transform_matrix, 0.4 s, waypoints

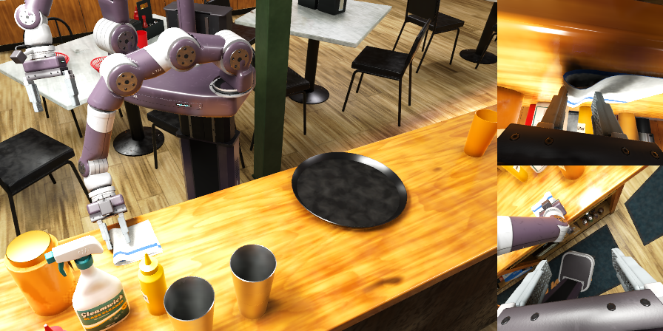R 340 -216 1262, 30 26 -92, 37 -92 -14, 94. L 509 22 970, 51 54 -67, -69 73 6, 38. Camera 1067 582 1802, -74 -25 -62, -32 95 0
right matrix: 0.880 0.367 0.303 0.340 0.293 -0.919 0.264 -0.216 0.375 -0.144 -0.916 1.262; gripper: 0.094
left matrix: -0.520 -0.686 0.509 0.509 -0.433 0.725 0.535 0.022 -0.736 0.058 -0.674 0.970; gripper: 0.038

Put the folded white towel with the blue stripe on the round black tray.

right matrix: 0.880 0.367 0.302 0.340 0.293 -0.919 0.264 -0.215 0.375 -0.144 -0.916 1.263
left matrix: -0.542 -0.684 0.489 0.501 -0.414 0.723 0.553 0.031 -0.731 0.097 -0.675 0.967; gripper: 0.019
